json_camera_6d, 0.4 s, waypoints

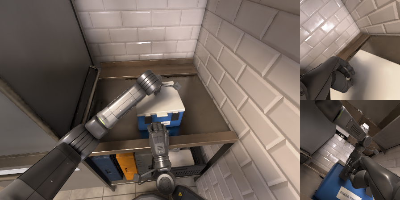R 4 123 596, -17 -43 89, -6 -90 -44, 0, tips 14 55 116, 23 47 123, 3 50 124, -13 56 122, -28 57 109. L 35 -44 677, 3 53 85, -16 84 -52, 7, tips 11 -35 123, 26 -56 125, 1 -58 127, -14 -59 123, -29 -61 111. Base. Head -6 46. Camera 1476, 0 -70 -72
{"right": {"position": [0.004, 0.123, 0.596], "rotation": [-0.983, 0.131, -0.128, -0.062, -0.896, -0.441], "gripper": 0.000, "thumb": [0.014, 0.055, 0.116], "index": [0.023, 0.047, 0.123], "middle": [0.003, 0.050, 0.124], "ring": [-0.013, 0.056, 0.122], "little": [-0.028, 0.057, 0.109]}, "left": {"position": [0.035, -0.044, 0.677], "rotation": [0.986, 0.121, -0.111, -0.161, 0.841, -0.517], "gripper": 0.007, "thumb": [0.011, -0.035, 0.123], "index": [0.026, -0.056, 0.125], "middle": [0.001, -0.058, 0.127], "ring": [-0.014, -0.059, 0.123], "little": [-0.029, -0.061, 0.111]}, "base": [0.000, 0.000, 0.000], "head": [-0.098, 0.798]}

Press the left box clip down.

{"right": {"position": [0.014, 0.118, 0.590], "rotation": [-0.985, 0.123, -0.123, -0.058, -0.900, -0.433], "gripper": 0.032, "thumb": [0.012, 0.022, 0.124], "index": [0.023, 0.070, 0.125], "middle": [0.004, 0.069, 0.126], "ring": [-0.012, 0.069, 0.121], "little": [-0.027, 0.071, 0.109]}, "left": {"position": [0.016, -0.059, 0.630], "rotation": [0.992, 0.095, -0.089, -0.125, 0.885, -0.449], "gripper": 0.064, "thumb": [0.013, -0.007, 0.124], "index": [0.022, -0.085, 0.125], "middle": [0.002, -0.086, 0.127], "ring": [-0.012, -0.085, 0.122], "little": [-0.027, -0.087, 0.109]}, "base": [0.000, 0.000, 0.000], "head": [-0.097, 0.799]}
